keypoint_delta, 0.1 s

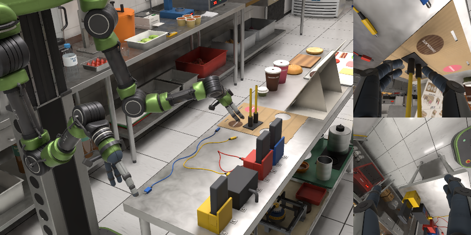R -205 737 985, 26 95 -18, -51 29 81, 126, tips 0 -75 146, 12 74 147, -12 74 147. L 223 892 1680, 56 83 5, -9 0 100, 40, tips 0 29 145, 12 -28 146, -12 -28 147. Base. Camera 965, -3 47 88, 100 7 0

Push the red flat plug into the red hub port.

R508506510501502507502498496t500508500i500492500m500492500 L502494501491505503491505494t500500500i500501500m500500500 B500500500
